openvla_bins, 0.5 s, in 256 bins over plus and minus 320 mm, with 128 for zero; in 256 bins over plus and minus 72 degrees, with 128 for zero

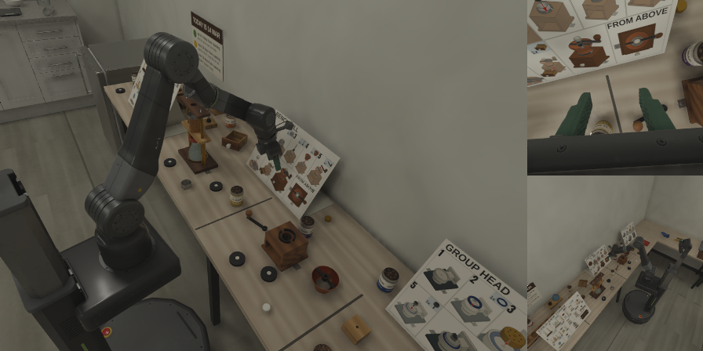R 40 -50 1245, 20 64 74, 41 63 -66, 56. Base. Camera 982, 7 -77 -64

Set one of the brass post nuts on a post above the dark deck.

162 154 121 128 103 103 131 128 128 128
